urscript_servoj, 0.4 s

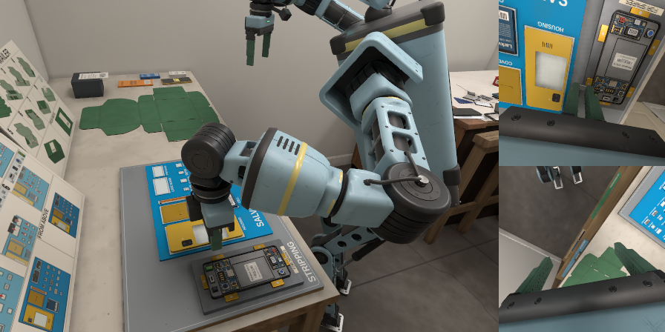R joints 139 0 -86 81 -67 98 -96, 425 77 271, 0 0 -100, 0 100 0, 110. L joints -35 66 69 105 -99 100 -143, 262 634 61, -2 -1 -100, -71 71 1, 12. Torso joints 419. Base. Camera 50 990 518, 32 -77 -56, -91 -42 5
servoj([2.4278, -0.0033, -1.4931, 1.4137, -1.1714, 1.7032, -1.6812]) # right
rq_move(0) # right
servoj([-0.6056, 1.1483, 1.1959, 1.8322, -1.7330, 1.7532, -2.4892]) # left
rq_move(228) # left
set_torso([0.419])
set_base([0.000, 0.000, 0.0000])

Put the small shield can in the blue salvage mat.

servoj([-0.5706, 1.2899, 1.0795, 1.9779, -1.6676, 1.6953, -2.1965]) # left
rq_move(231) # left
